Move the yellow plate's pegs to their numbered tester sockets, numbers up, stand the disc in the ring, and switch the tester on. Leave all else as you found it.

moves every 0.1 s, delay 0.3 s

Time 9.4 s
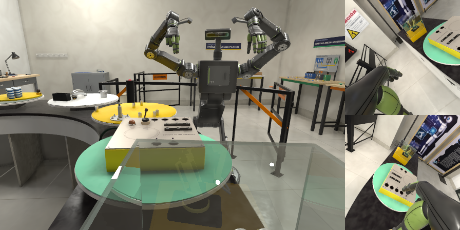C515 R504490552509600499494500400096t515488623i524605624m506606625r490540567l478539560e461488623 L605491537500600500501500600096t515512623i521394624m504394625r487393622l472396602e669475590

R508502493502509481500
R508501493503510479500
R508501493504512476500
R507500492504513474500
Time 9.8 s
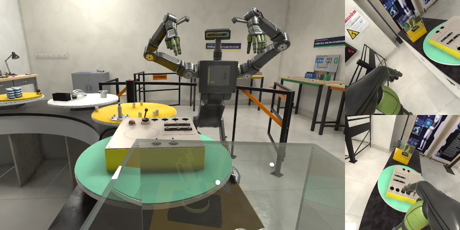C515 R508491550531595499484504401096t515488623i524605624m506606625r490540567l478539560e459491623 L605491537500600500501500600096t515512623i521394624m504394625r487393622l472396602e669475590

R505499491505514473500
R504498490507515471500
R502496490509517469500
R499495489510517467500
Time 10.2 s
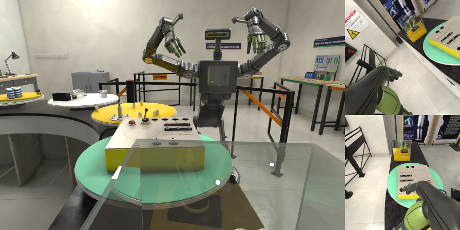C515 R512491546561579496471517406096t515488623i524605624m506606625r490540567l478539560e457496624 L605491537500600500501500600096t515512623i521394624m504394625r487393622l472396602e669475590

R495494488511518465500
R491494488513519463500
R487494488515519462500
R482494488516519460500
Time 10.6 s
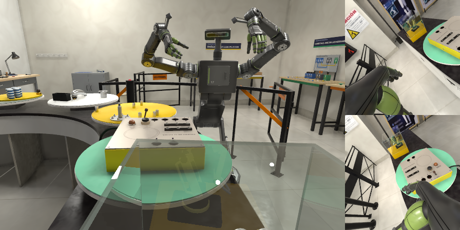C515 R513489540588545485464544418096t515488623i524605624m506606625r490540567l478539560e454502626 L605491537500600500501500600096t515512623i521394624m504394625r487393622l472396602e669475590

R477494487517519458500
R472496488518519457500
R467498489519519456500
R462500490519519455500
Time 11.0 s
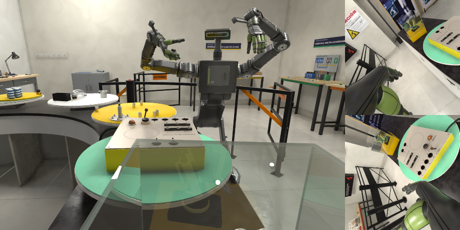C515 R507485534593497464479577439096t515488623i524605624m506606625r490540567l478539560e452509630 L605491537500600500501500600096t515512623i521394624m504394625r487393622l472396602e669475590

R458502492519518453500
R454506494519518451500
R451509497519517450500
R450511500517516450500
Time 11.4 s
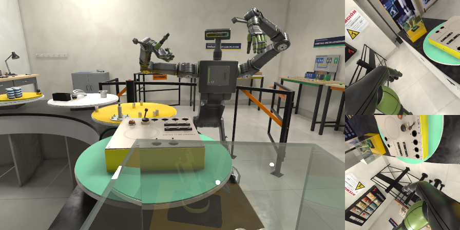C515 R492483527563458435523590464096t515488623i524605624m506606625r490540567l478539560e450515636 L605491537500600500501500600096t515512623i521394624m504394625r487393622l472396602e669475590

R447514503515516449500
R443517507514517447500
R434519511511519444500e501504524 Le499499500
R419521518505524442500e501501527
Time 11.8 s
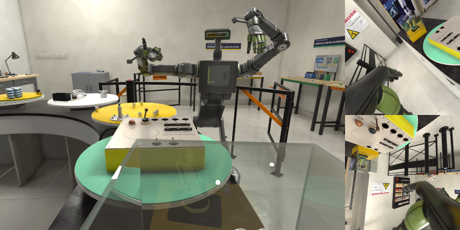C515 R468487524507453412574561473096t515488623i524605624m506606625r490540567l478539560e449521643 L605490537500600500501500600096t515512623i521394624m504394625r487393622l472396602e669475590

R404524527500531447500
R395524539495537457500
R396524550494541468500
R400522562494542476500
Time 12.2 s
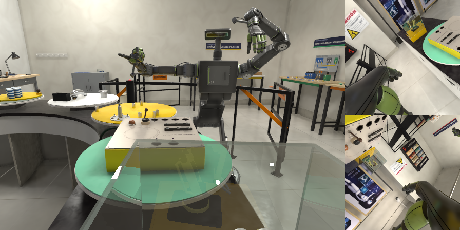C515 R436497528453484413588494454096t515488623i524605624m506606625r490540567l478539560e449523653 L605490537500600500501500600096t515512623i521394624m504394625r487393622l472396602e669475590

R407516571493543481500
R415506578492544485500
R425499582491544487500e500500500
R436496582492543487500e498504491
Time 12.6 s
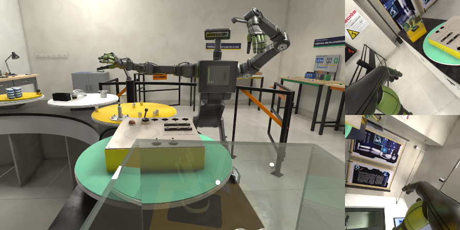C515 R389510550413515453535453419096t515488623i524605624m506606625r490540567l478539560e450520663 L605490537500600500501500600096t515512623i521394624m504394625r487393622l472396602e670475590

R449500579493542485500e496506483
R463510575494539481500e496504479
R479521568495534476500e496503479
R493530560496529472500e497503480
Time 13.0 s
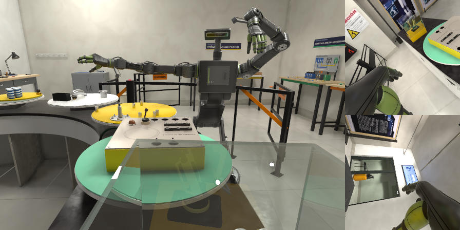C515 R355512587407534509471441425096t515488623i524605624m506606625r490540567l478539560e450520664 L605491537500600500501500600096t515512623i521394624m504394625r487393622l472396602e670475590

R506536549496524470500e498502480
R517539538496520468500
R525539527495515467500
R532537517494511466500
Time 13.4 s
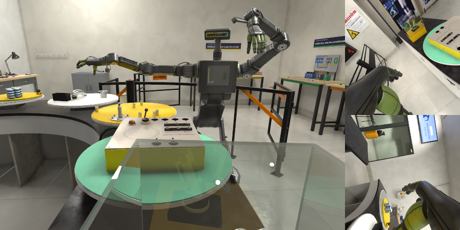C515 R346523618439564547421456457096t515488623i524605624m506606625r490540567l478539560e449521656 L605490537500600500501500600096t515512623i521394624m504394625r487393622l472396602e670475590

R536533508493506466500
R537527498491501468500
R532520488488496473500
R520511475483490482500
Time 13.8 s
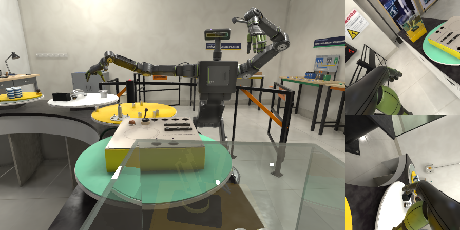C515 R357541631489586550402499481096t515488623i524605624m506606625r490540567l478539560e449521650 L605490537500600500501500600096t515512623i521394624m504394625r487393622l472396602e670475590

R505501464479485493500
R493493464479486503500
R489489470483489508500
R488488477487493509500
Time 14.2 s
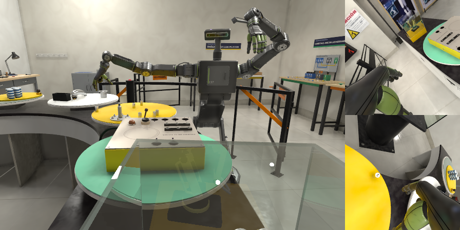C515 R371551625522591534410532471096t515488623i524605624m506606625r490540567l478539560e449519643 L605490537500600500501500600096t515512623i521394624m504394625r487393622l472396602e670475590

R489488482489495508500
R491489486491496507500
R494490489493497506500
R496492492495498505500
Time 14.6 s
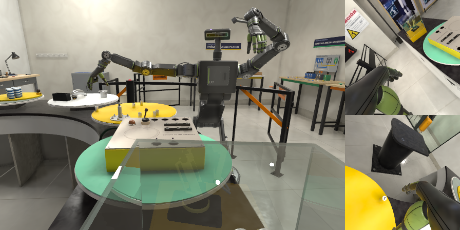C515 R366548610511599513415516449096t515488623i524605624m506606625r490540567l478539560e449517640 L605490537500600500501500600096t515512623i521394624m504394625r487393622l472396602e670475590

R497494495496499504500
R499496498
hold
hold
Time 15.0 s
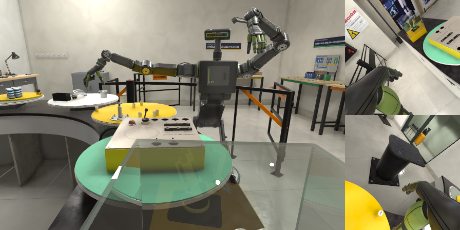C515 R362544604502600502417503444096t515488623i524605624m506606625r490540567l478539560e449517639 L605490537500600500501500600096t515512623i521394624m504394625r487393622l472396602e670475590

hold
hold
hold
R504498502
R505497502
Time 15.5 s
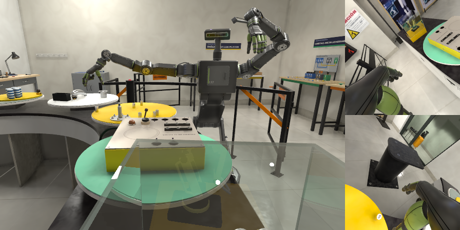C515 R361544603500600500417500444096t515488623i524605624m506606625r490540567l478539560e449516639 L605490537500600500501500600096t515512623i521394624m504394625r487393622l472396602e670475590

hold
hold
hold
R502507500t500506501i500491501m500493500
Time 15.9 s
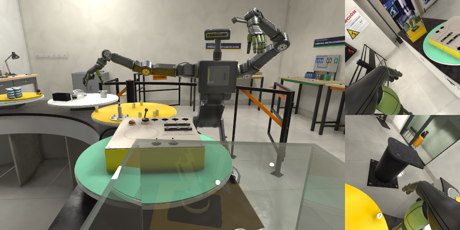C515 R362543604500600501417500444096t515488623i524605624m506606625r490540567l478539560e449517640 L605490537500600500501500600096t515512623i521394624m504394625r487393622l472396602e670475590

R502518500t500512501i500485501m500488500
R502531502t500513501i500486501m500488500
R502541501499499500500t500513500i500489500m500488500
R502546502t500512500i500489500m500488500
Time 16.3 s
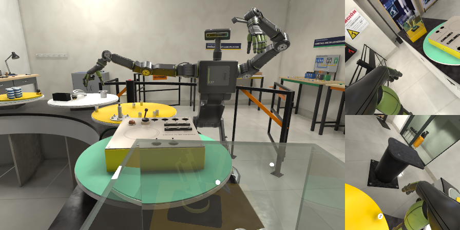C515 R362546603500600500417500444095t515491624i524600625m506603625r490540567l478539560e449518641 L605491537500600500501500600096t515512623i521394624m504394625r487393622l472396602e670475590

R503544502t500513500i500489500m500488500
R503533502t500513500i500489500m500488500
R502520501t500511500i500488500m500488500
R501509501t500510500i500495500m500489500
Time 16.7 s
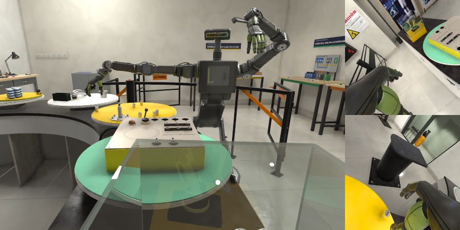C515 R362564604500600500417500444063t515507624i524584626m506587625r490540567l478539560e449520651 L605490537500600500501500600096t515512623i521394624m504394625r487393622l472396602e670475590

R501502501500500500500t500502500i500495500m500495500
Rt500502500m500496500
R502498500m500499500
R502499500t500503500
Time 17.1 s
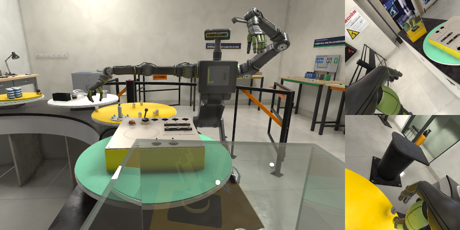C515 R362572604500600500417500444037t515521624i524572626m506573625r490540567l478539560e449521653 L605490537500600500501500600096t515512623i521394624m504394625r487393622l472396602e670475590

R503503499t500507499i500496499m500496499r500500499l501500499
R504509499t500502500i500500499m500499500l501500500
R505515500i500501500
R505517500m500502500
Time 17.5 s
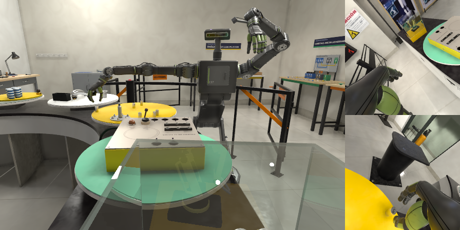C515 R362572604500600500417500444033t515522624i524570626m506571625r490540567l478539560e449521653 L605490537500600500501500600096t515512623i521394624m504394625r487393622l472396602e670475590

R503515500
R502510500
R502504500
R502500501
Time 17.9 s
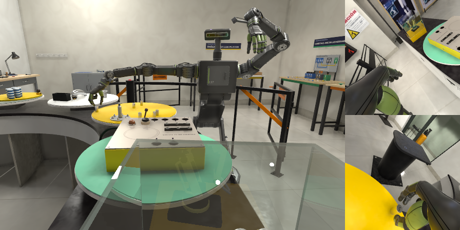C515 R363579603500600500417500444032t515524624i524571625m506570625r490540566l479539560e449521654 L605490537500600500501500600096t515512623i521394624m504394625r487393622l472396602e670475590

hold
hold
hold
hold
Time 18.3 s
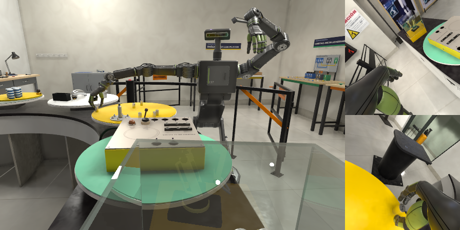C515 R363581603500600500417500444032t515524624i524571626m506571625r490540566l479539560e449522654 L605490537500600500501500600096t515512623i521394624m504394625r487393622l472396602e670475590

R501498499
hold
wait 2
Rt500505500i500494500m500495500
Rm500490500
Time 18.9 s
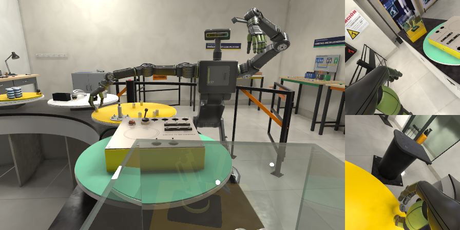C515 R363581603500600500417500444032t515524624i524571626m506571625r490540566l479539560e449522653 L605490537500600500501500600096t515512623i521394624m504394625r487393622l472396602e670475590

Rt500505500i500494500
Rt500505500i500494500m500502500
Rt500504500
Rt500504500
Rt500502499i500498499m500495499
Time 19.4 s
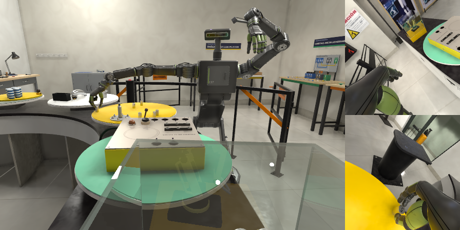C515 R363581603500600500417500444021t515528624i524565626m506563625r490540566l479539560e449522653 L605490537500600500501500600096t515512623i521394624m504394625r487393622l472396602e670475590

Rt500502500i500499500m500495500
hold
Rt500499500i500501500
R502497500t500504499i500497499m500498499l500500499
